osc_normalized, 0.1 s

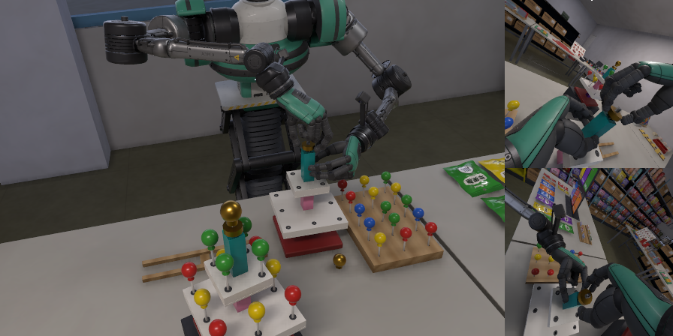R 506 -6 283, 1 -1 -100, 56 83 0, 34, tips 15 22 125, 23 71 126, 6 71 125, -10 40 66, -22 40 59. L 508 7 218, -5 -98 -21, -100 5 1, 21, tips 15 -28 124, 24 -63 126, 7 -64 125, -10 -42 56, -22 -42 51. Base. Camera 1255 -273 754, -82 15 -56, 21 98 -6

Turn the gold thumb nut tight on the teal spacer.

[0.000, -0.001, 0.002, -0.002, 0.004, 0.292, 0.29, 0.000, 0.000, 0.000, 0.000, 0.000, 0.000, 0.000, 0.000, 0.000, 0.000, 0.000, 0.000, 0.000, 0.000, 0.000, 0.000, 0.000, 0.000, 0.000, 0.000, 0.000, 0.88, 0.000, 0.000, 0.000, 0.000, 0.000, 0.000, 0.000, 0.000, 0.000, 0.000, 0.000, 0.000, 0.000, 0.000, 0.000, 0.000, 0.000, 0.000]
